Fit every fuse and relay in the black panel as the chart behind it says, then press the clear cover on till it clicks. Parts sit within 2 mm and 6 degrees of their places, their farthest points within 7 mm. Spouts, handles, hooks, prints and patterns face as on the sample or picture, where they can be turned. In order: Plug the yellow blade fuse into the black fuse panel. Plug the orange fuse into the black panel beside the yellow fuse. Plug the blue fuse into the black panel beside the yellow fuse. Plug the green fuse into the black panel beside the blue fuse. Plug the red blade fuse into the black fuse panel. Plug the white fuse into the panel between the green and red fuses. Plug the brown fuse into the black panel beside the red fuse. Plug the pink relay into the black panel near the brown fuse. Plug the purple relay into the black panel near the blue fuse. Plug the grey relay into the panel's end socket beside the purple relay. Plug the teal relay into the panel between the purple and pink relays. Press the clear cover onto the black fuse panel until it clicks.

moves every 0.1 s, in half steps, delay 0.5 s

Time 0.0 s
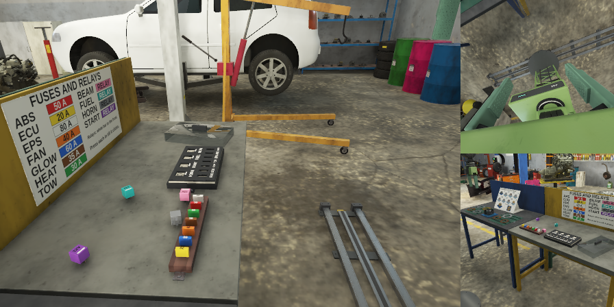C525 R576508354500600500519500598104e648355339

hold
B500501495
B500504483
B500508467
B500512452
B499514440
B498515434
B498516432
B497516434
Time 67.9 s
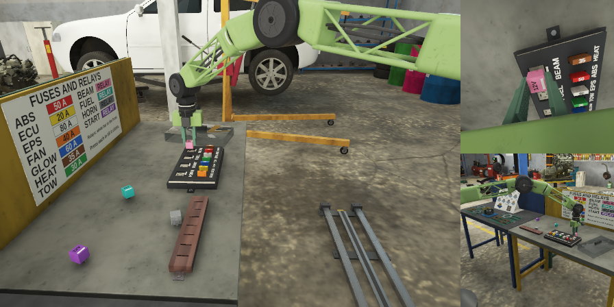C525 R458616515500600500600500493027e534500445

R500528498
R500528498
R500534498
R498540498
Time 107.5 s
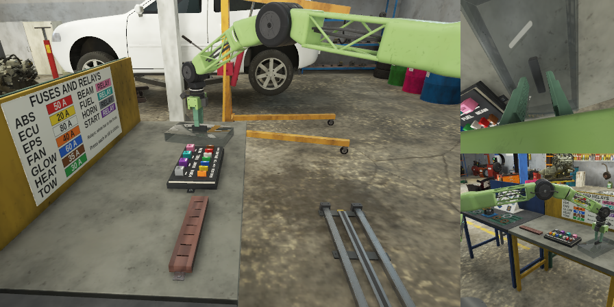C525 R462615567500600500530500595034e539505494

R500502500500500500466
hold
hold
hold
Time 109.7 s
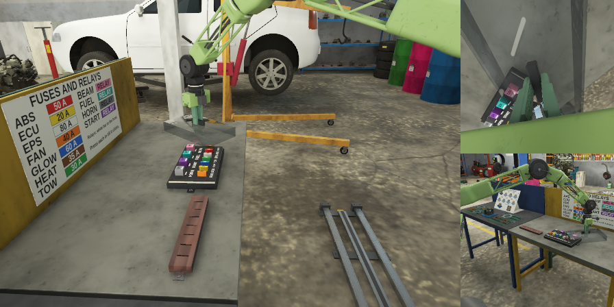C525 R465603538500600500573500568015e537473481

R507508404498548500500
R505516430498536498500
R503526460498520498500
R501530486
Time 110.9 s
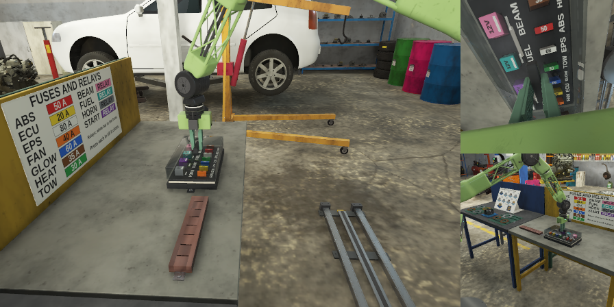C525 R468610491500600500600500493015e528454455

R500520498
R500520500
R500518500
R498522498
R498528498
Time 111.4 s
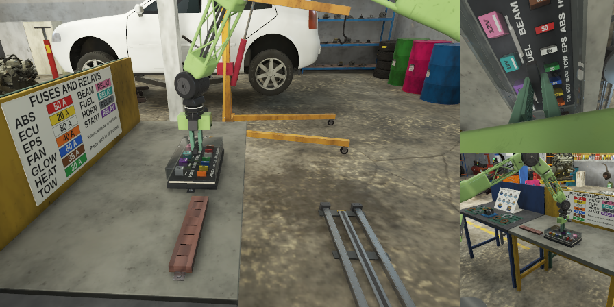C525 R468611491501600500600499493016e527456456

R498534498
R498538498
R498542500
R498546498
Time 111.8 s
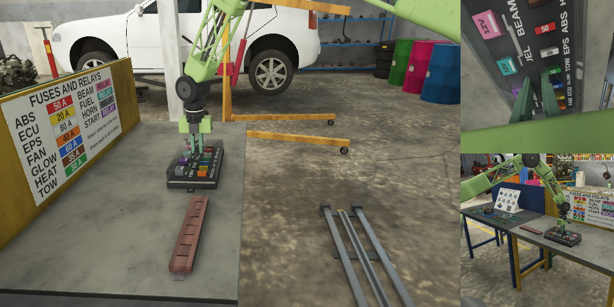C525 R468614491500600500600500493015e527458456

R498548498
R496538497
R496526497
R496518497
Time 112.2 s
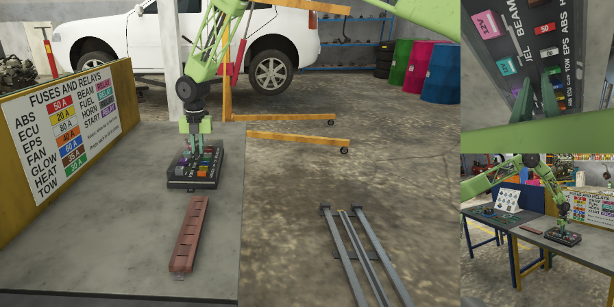C525 R468614491500600500600500493015e527458456

R496512497
R496508497
R496506497
hold
R496504497
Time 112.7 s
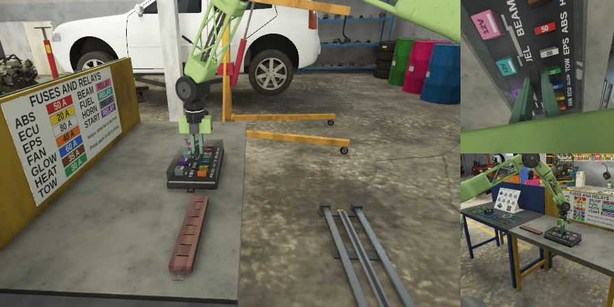C525 R468614491500600500600500493015e527458456

hold
hold
R500500500
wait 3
R500500500
hold
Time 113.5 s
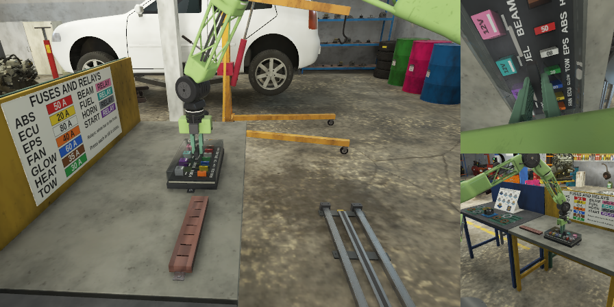C525 R468614491500600500600500493015e527457456

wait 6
R500500500500500500510
hold
hold
hold
R500498500
R498488500
R498472498
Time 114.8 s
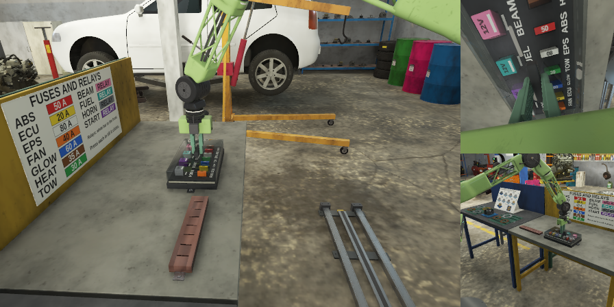C525 R468614491500600500600500493020e527457456

R498450498
R498432500500502500534
R500428500
R500436500500500500500
R500452500
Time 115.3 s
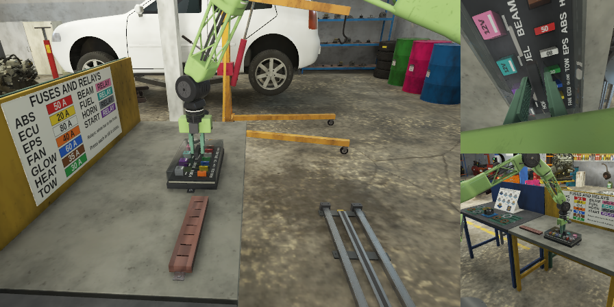C525 R468612491500600500600500493026e528455456

R500468500
R500484500
hold
hold
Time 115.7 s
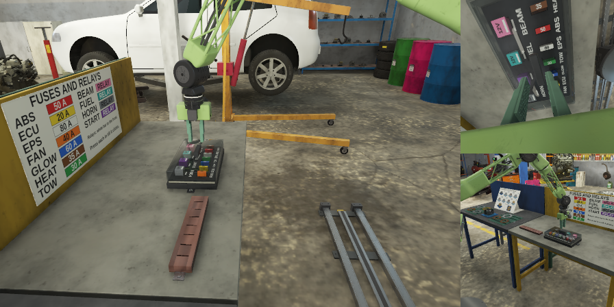C525 R468598491500600500600500493043e532445453

hold
hold
hold
hold
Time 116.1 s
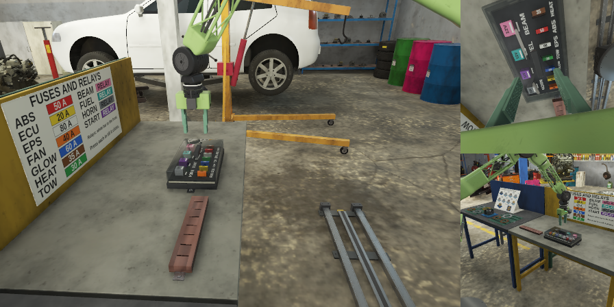C525 R468592491500600500600500493060e534442452

hold
hold
hold
hold
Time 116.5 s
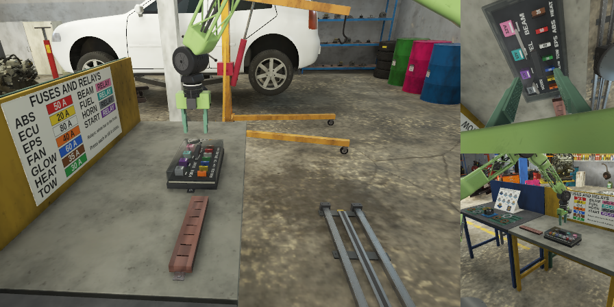C525 R468592491500600500600500493060e534442452

hold
hold
hold
hold
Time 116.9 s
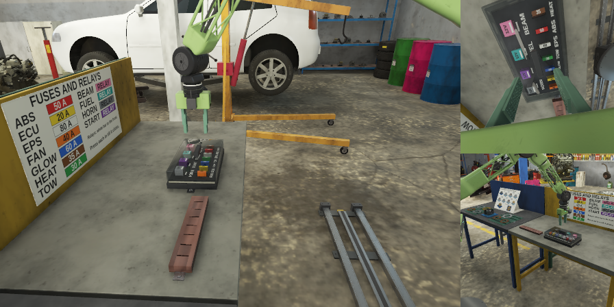C525 R468592491500600500600500493060e534442452

done
